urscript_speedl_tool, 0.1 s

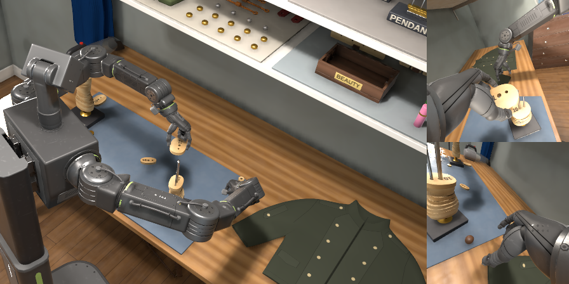R 211 1422 1174, -24 97 -1, -2 0 100, 45, tips 13 0 105, 13 78 106, 6 36 62, -8 34 55, -18 33 50. L 21 1264 1266, -7 92 -40, -99 -1 15, 34, tips 14 -8 105, 13 -71 105, 5 -38 53, -9 -36 47, -18 -35 43. Base. Camera 1596, 8 70 71, 99 -11 0

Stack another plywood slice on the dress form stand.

speedl(in_tool([0.000, 0.000, 0.000, 0.00, 0.00, 0.00]), a=5) # right
rq_move(115) # right
set_thumb([0.000, 0.000, 0.000]) # right
set_index([0.000, 0.000, 0.000]) # right
set_middle([0.000, 0.000, 0.000]) # right
set_ring([0.000, 0.000, 0.000]) # right
set_little([0.000, 0.000, 0.000]) # right
speedl(in_tool([0.045, -0.020, 0.063, -0.03, 0.05, 0.10]), a=5) # left
rq_move(198) # left
set_thumb([0.000, 0.000, 0.000]) # left
set_index([0.000, 0.000, 0.000]) # left
set_middle([0.000, 0.000, 0.000]) # left
set_ring([0.000, 0.000, 0.000]) # left
set_little([0.000, 0.000, 0.000]) # left
set_base([0.000, 0.000, 0.00])
